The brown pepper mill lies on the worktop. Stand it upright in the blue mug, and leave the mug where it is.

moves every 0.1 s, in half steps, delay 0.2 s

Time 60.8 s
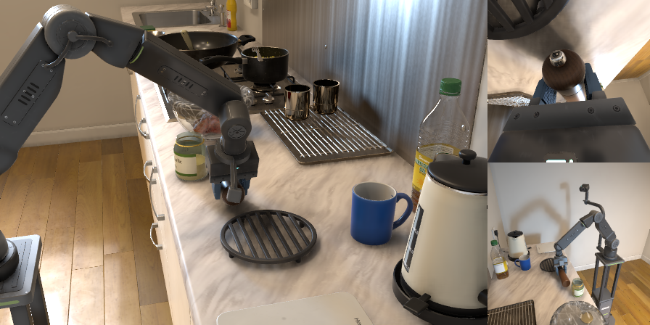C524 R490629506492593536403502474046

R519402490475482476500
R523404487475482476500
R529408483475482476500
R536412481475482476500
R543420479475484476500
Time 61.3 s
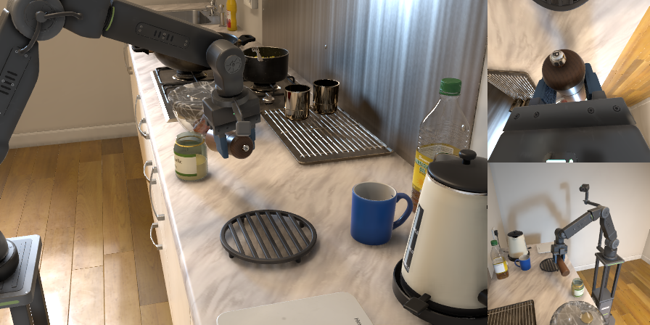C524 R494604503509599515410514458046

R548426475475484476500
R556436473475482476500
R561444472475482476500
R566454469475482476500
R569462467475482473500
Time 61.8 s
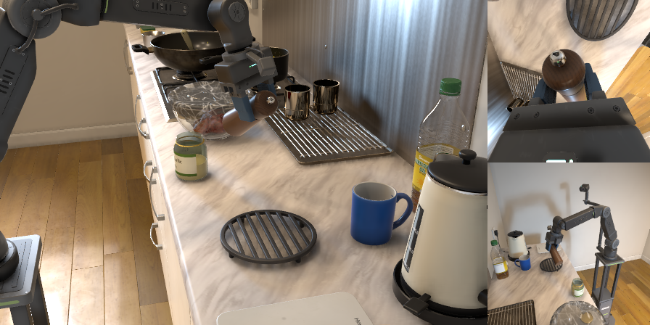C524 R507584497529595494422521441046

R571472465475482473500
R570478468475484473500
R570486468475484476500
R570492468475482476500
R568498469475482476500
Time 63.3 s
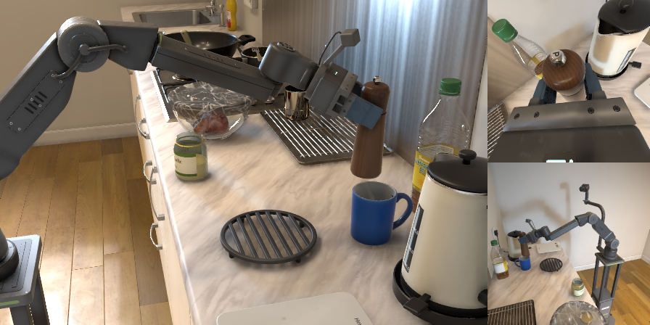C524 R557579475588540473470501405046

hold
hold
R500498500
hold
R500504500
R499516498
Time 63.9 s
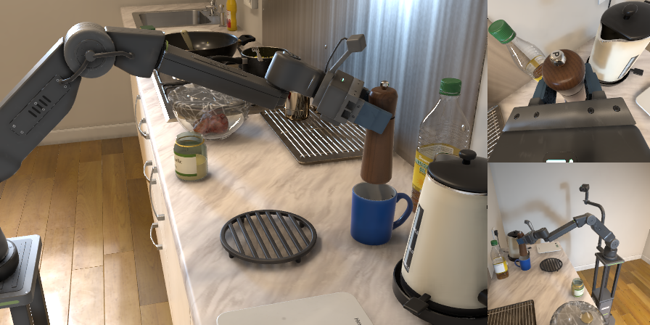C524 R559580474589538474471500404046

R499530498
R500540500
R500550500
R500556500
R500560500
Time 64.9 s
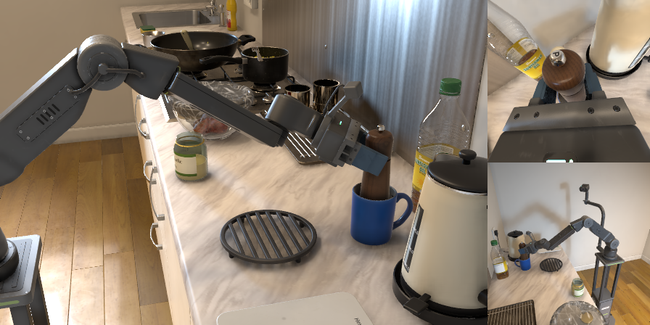C524 R560601474589538474471500404046

R500518500
R500512500
R500508500
hold
hold
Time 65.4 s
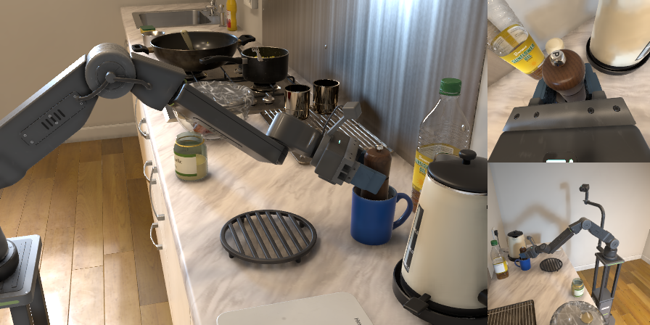C524 R560608474589538474471500404046

R500504500500500500526
hold
hold
hold
hold
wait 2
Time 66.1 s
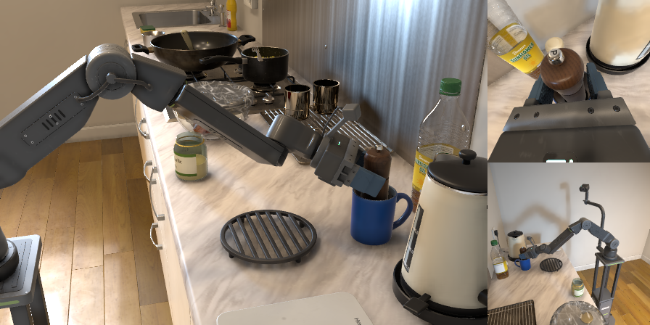C524 R559609474589538474471500404061

hold
R498498501500500500510
R492494503
R480490506
R464476511
R451462516
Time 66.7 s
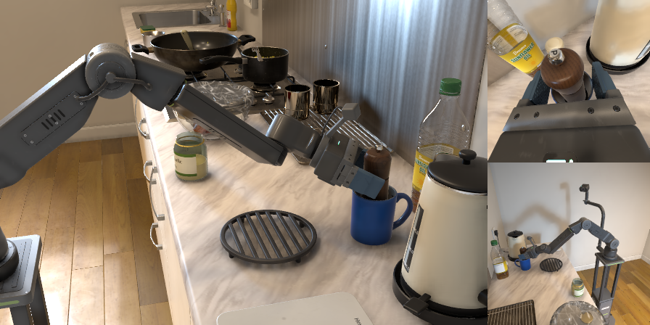C524 R559609474589538474471500404072

R443448519
R442442517
R449438514
R460442512
R472456509
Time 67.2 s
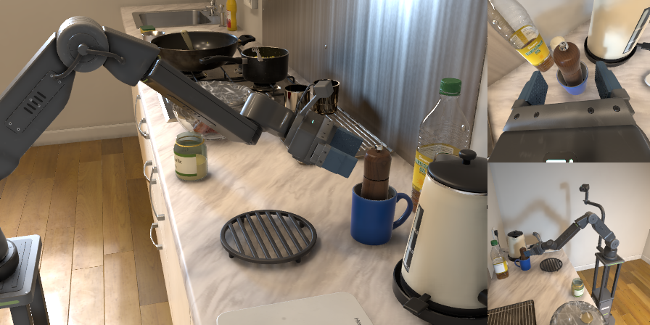C524 R546598478589538474471500404082

R483472507
R492486503
hold
hold
hold
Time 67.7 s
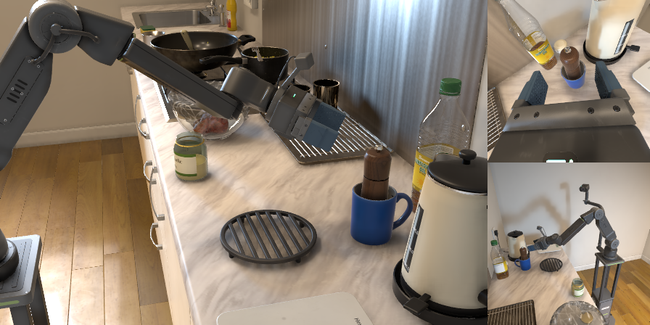C524 R539588480589538474471500404082

hold
hold
hold
hold
hold
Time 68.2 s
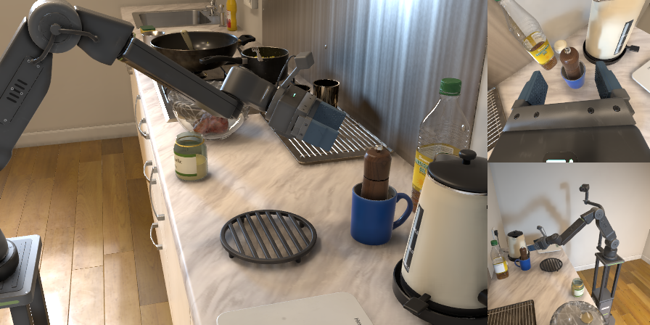C524 R539588480589538474471500404082

hold
hold
hold
hold
hold
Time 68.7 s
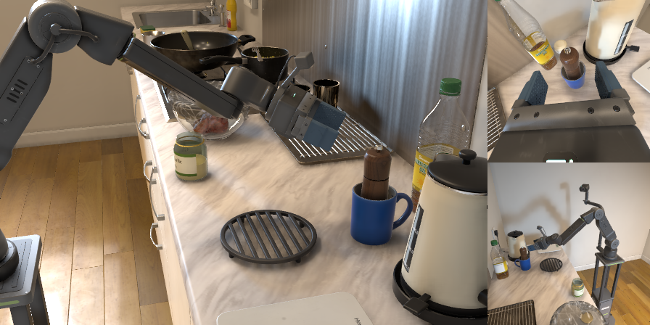C524 R540588480589538474471500404082

done
